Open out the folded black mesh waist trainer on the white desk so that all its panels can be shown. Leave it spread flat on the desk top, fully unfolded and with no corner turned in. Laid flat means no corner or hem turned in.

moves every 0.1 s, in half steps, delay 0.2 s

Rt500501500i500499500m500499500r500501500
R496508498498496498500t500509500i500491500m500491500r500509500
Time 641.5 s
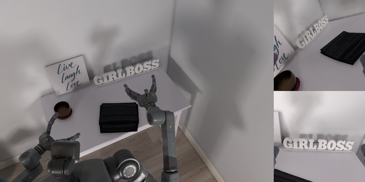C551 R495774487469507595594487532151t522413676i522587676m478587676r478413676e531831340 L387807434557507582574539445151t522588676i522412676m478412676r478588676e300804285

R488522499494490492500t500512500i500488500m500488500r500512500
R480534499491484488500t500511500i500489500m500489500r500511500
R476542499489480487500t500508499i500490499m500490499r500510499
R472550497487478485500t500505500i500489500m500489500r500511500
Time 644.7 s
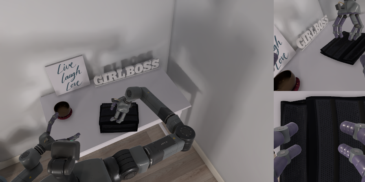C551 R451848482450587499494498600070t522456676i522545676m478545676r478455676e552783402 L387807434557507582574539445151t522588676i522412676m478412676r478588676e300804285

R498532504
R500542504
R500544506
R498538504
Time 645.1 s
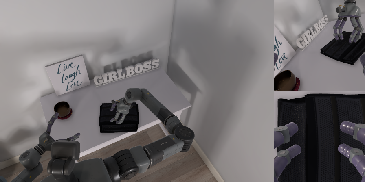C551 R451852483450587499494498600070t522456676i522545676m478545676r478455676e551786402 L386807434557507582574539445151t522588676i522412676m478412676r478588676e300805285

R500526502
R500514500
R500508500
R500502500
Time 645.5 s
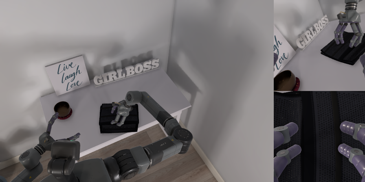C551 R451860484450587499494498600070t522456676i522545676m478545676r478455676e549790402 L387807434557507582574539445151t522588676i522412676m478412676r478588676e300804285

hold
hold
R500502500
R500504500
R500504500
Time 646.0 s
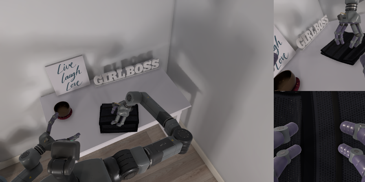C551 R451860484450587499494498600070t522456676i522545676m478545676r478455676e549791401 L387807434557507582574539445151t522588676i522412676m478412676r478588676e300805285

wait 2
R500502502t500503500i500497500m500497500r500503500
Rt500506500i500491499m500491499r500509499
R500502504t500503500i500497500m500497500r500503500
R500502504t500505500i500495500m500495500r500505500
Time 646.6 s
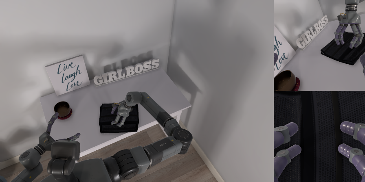C551 R451861484450587499494498600069t522456676i522544676m478544676r478455676e549791401 L387807434557507582574539445151t522588676i522412676m478412676r478588676e300805285

R500502502500500500500t500504500i500497500m500495500r500504500
R500502502t500505500i500495500r500505500
R498502504t500505500i500495500m500495500r500505500
R498502504500500500500t500505500i500495500m500495500r500505500
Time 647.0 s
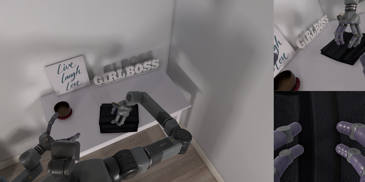C551 R451861485450587499494498600057t522462676i522538676m478540676r478461676e549792402 L387807434557507582574539445151t522588676i522412676m478412676r478588676e300805285

R500502504t500505500i500495500m500495500r500505500
R500502504502500502500t500505500i500495500m500491500r500505500
R500502504500498508500t500505500i500495500m500495500r500505500
R502502504500498510500t500505500i500496500m500492500r500510500
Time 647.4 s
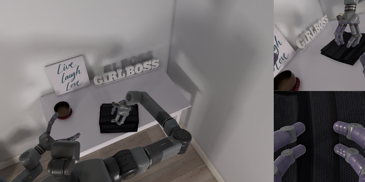C551 R451861486450587499494497600045t522468676i522532676m478536676r478464676e548792402 L387807434557507582574539445151t522588676i522412676m478412676r478588676e300805285

R502502504501500512500t500504500i500495500r500506500
R502502504501500512500t500505500i500496500m500491500r500505499
R502502504501500512500t500504500i500496500m500494500r500500499
R500502506501500514500t500505500i500496500m500490499
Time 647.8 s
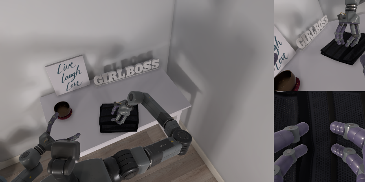C551 R451860486445583500493496600033t522474676i522527676m478531676r478468677e549793401 L387807434557507582574539445151t522588676i522412676m478412676r478588676e300804285

R500502504501500514500t500504500i500496500m500494499
R502500504501500512500t500504500i500496500m500494500
R500500504501500512500t500504500i500496500m500495500r500501500e493532482
R500500504503500512500t500504500i500496500m500495500r500501500e487544479
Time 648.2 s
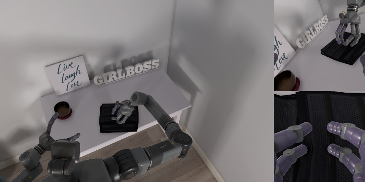C551 R452860487437578500493495600023t522480676i522522676m478524676r478467676e549795398 L387807434557507582574539445151t522588676i522412676m478412676r478588676e300804285

R502502502502500508500t500504500i500496500m500494500
R500500504t500504500i500496500m500494500e494520492
R498500504502500500500t500503500i500496500m500494500r500501500e494514496
R498500504t500502500i500496500m500495499r500501500
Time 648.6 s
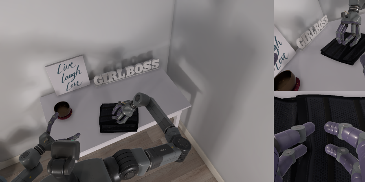C551 R452860488432573500494494600013t522485676i522518676m478519676r478466676e547802395 L387807434557507582574539445151t522588676i522412676m478412676r478588676e300804285

Rt500506498i500491497m500489496r500511498
Rt500515493i500479490m500478489r500525492
Rt500504501i500496501m500496501r500505500
Rm500502503r500501502
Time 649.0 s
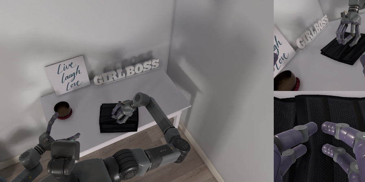C551 R452860488432573501494493600004t522489675i522512675m478512676r478467676e547803395 L387807434557507582574539445151t522588676i522412676m478412676r478588676e300804285

Rt500501502i500500502m500509504r500493503
Rt500505500i500495500
Rt500506500i500494500
Rt500506499
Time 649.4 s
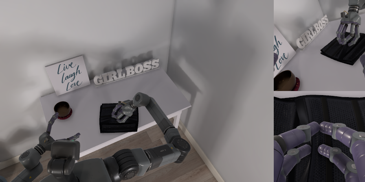C551 R452860488432573501494493600000t522492677i522509676m478507675r478475676e547803394 L387807434557507582574539445151t522588676i522412676m478412676r478588676e300804285

Rt500506497i500492497m500496499r500505499
Rt500515492i500480490m500483493r500517495
Rt500524487i500467481m500471485r500531488
Rt500532480i500456470m500464476r500538480
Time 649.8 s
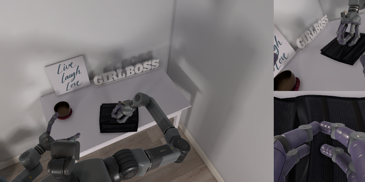C551 R452860488432573501494493600000t522494678i522509678m478510675r478473676e547803394 L387807434557507582574539445151t522588676i522412676m478412676r478588676e300804285

R500498500t500532480i500456470m500467478r500535482
R502486500
R504472502500502500500
R508454506502506500500
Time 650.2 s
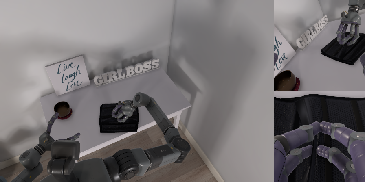C551 R452860488432573501494493600000t522496676i522508677m478502672r478482673e547803394 L387807434557507582574539445151t522588676i522412676m478412676r478588676e300804285

R513438511502508498500
R519424517502512496500
R523418521504514496500
R525416523504516498500
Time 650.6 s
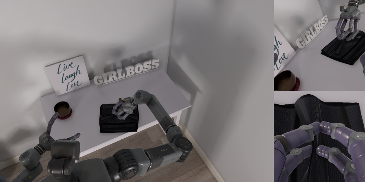C551 R454850490432574504498492600000t522496676i522508677m478503672r478482673e549799394 L387807434557507582574539445151t522588676i522412676m478412676r478588676e300804285

R527416523504518498500
R525422521504516496500
R521430519504514496500
R515448515504510498500
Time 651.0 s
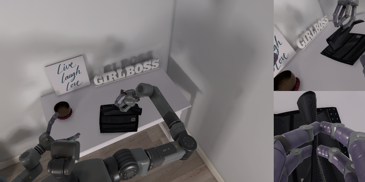C551 R459832495435575515510489599000t522496676i522508677m478503673r478482673e553792393 L387807434557507582574539445151t522588676i522412676m478412676r478588676e300804285

R510468510502506498500
R506484504
hold
hold
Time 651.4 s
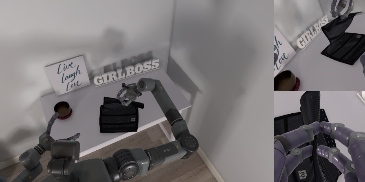C551 R463821499438576522517486598000t522496676i522508677m478503673r478483673e554789393 L387807434557507582574539445151t522588676i522412676m478412676r478588676e300804285

hold
hold
hold
hold
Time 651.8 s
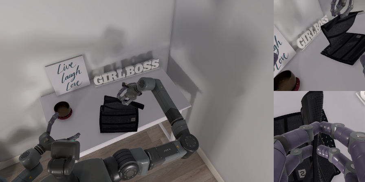C551 R463820499438576522517486598000t522496676i522508677m478503673r478483673e554789393 L387807434557507582574539445151t522588676i522412676m478412676r478588676e300804285

hold
hold
hold
hold
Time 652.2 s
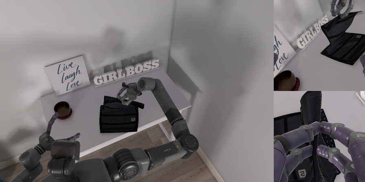C551 R463820499438576522517486598000t522496676i522508677m478503673r478483673e554789393 L387807434557507582574539445151t522588676i522412676m478412676r478588676e300804285

hold
hold
hold
hold
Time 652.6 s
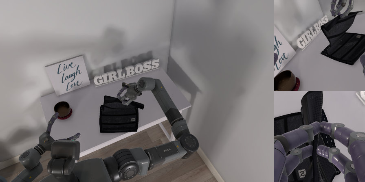C551 R463820499438576522517486598000t522496676i522508677m478503673r478483673e554789393 L387807434557507582574539445151t522588676i522412676m478412676r478588676e300804285

hold
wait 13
R510476510502506500500
R523454519502510498500
R531434525502512498500
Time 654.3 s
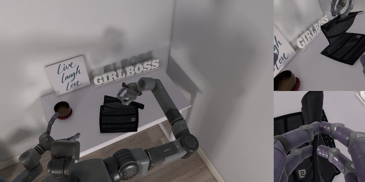C551 R463820499438576522517486598000t522496676i522508677m478503673r478483673e554789393 L387807434557507582574539445151t522588676i522412676m478412676r478588676e300804285

R538424530504516498500
R542414534504518498500
R544410536504518498500
R544408538506518498500
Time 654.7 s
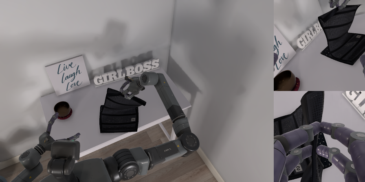C551 R470807505441576529526484595000t522496676i522508677m478503673r478483673e555786394 L387807434557507582574539445151t522588676i522412676m478412676r478588676e300804285

R544408536506520498500
R544406538504520496500
R544406538504518496500
R544406536506518498500
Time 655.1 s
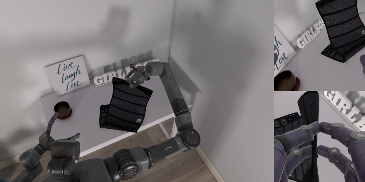C551 R480788513447575540539480590000t522496676i522508677m478503673r478483673e555779397 L387807434557507582574539445151t522588676i522412676m478412676r478588676e300804285

R544408536506520498500
R546408538506520496500
R546408538506520496500
R548410538508520494500
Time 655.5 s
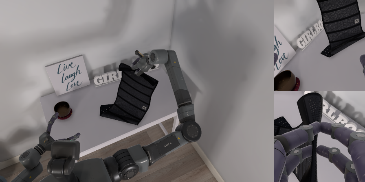C551 R490767522455575549551477583000t522496676i522508677m478503673r478483673e555766401 L387807434557507582574539445151t522588676i522412676m478412676r478588676e300804285

R550412538510520492500
R552412538510520490500
R554414539509520488500e478434509
R552414540511518487500
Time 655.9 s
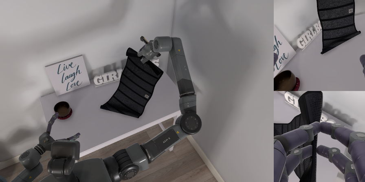C551 R501748530466574558561471573000t522496676i522508677m478503673r478483673e553750403 L387807434557507582574539445151t522588676i522412676m478412676r478588676e300804285

R552416540511518487500
R554414539511520487500
R554416537511522487500
R554414539511520487500
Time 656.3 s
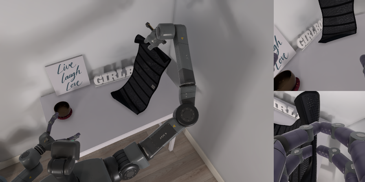C551 R513729540480572567568460562000t522496676i522508677m478503673r478484673e547735406 L387807434557507582574539445151t522588676i522412676m478412676r478588676e300804285

R552416540511520485500
R550420538509520488500
R546426534509518488500
R537440528510514490500
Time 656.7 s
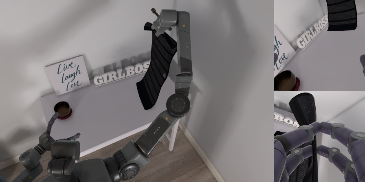C551 R526711549497568574572450549000t522496676i522508677m478503673r478484673e536721409 L387807434557507582574539445151t522588676i522412676m478412676r478588676e300804285

R527460521508512494500
R515494511504508498500m500466477
R500524502500504500500
R490556494496502504500
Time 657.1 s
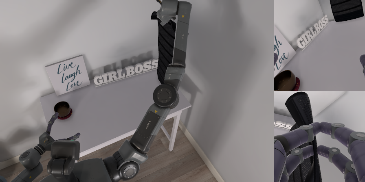C551 R534698555509564577573444538000t522496676i522508677m478503673r478484673e524713415 L386807434557507582574539445151t522588676i522412676m478412676r478588676e300804285

R481576489494502508500e553536481
R473590485494502510500
R465592482492500510500
R455590474492500510500
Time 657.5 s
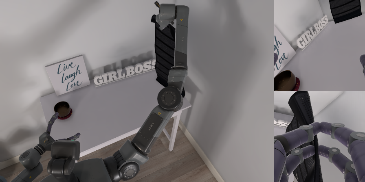C551 R532709554508565575576447538000t522496676i522508677m478503673r478484673e531717412 L387807434557507582574539445151t522588676i522412676m478412676r478588676e300804285

R449586470493500512500
R442580465491500512500
R438578463490500510500
R434576461490500510500e526546493
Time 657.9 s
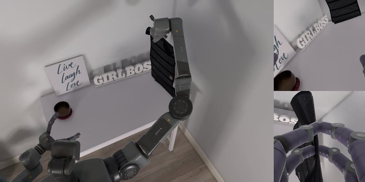C551 R523729549504569573580455539000t522496676i522508677m478503673r478484673e542727407 L387807434557507582574539445151t522588676i522412676m478412676r478588676e300804285

R434576461491500512500
R434576461491500512500
R434576461490500510500
R434576461490498510500
